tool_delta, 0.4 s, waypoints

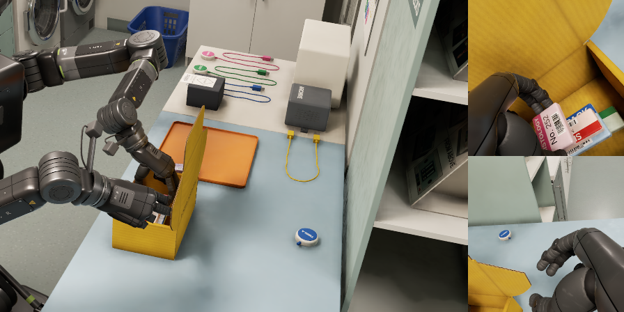R -79 749 1026, 22 67 71, 95 0 -30, 30, tips 15 24 124, 23 69 125, 7 70 125, -10 40 66, -21 39 59. L -82 901 1259, 2 100 0, -99 2 17, 53, tips 15 -10 125, 24 -78 125, 6 -78 125, -10 -42 56, -22 -42 51. Base. Camera 1853, 6 52 85, 99 -12 0

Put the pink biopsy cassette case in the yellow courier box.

R500500500500500500499t500500500i500500500m500500500r500500500l500500499 L499500531501500499485t502479498i499511498m499510498r500501501l500500500 B500500500
